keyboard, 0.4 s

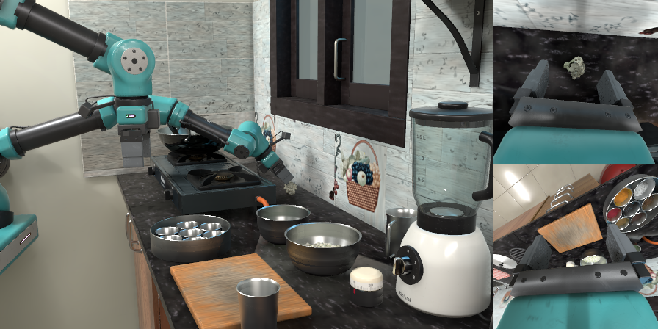R -225 188 1005, 0 100 0, -6 0 100, 94. L 119 394 1695, 64 76 13, 20 0 -98, 82. Camera 465, 0 20 98, 100 2 0

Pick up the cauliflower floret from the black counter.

L> d3 f4 w1 x3
